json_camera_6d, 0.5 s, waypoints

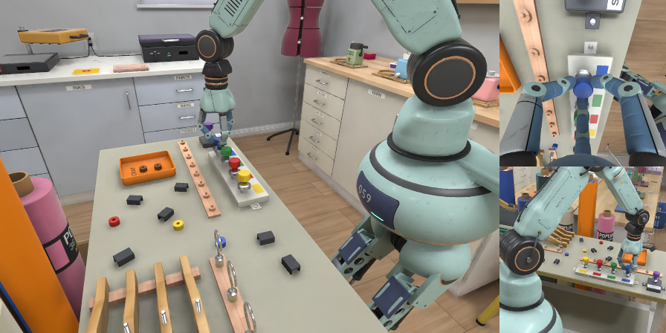R -88 -77 825, -1 87 50, 99 6 -9, 23, tips 0 -19 147, 17 10 146, -17 9 147. Base. Camera 412, 1 -87 -50
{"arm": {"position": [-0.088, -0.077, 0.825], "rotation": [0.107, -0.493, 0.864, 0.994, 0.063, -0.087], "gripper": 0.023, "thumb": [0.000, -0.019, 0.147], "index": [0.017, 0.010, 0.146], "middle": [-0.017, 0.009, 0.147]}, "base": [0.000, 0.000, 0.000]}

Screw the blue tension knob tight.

{"arm": {"position": [-0.088, -0.077, 0.825], "rotation": [0.171, -0.487, 0.856, 0.985, 0.095, -0.143], "gripper": 0.033, "thumb": [0.000, -0.025, 0.147], "index": [0.020, 0.012, 0.146], "middle": [-0.022, 0.012, 0.147]}, "base": [0.000, 0.000, 0.000]}
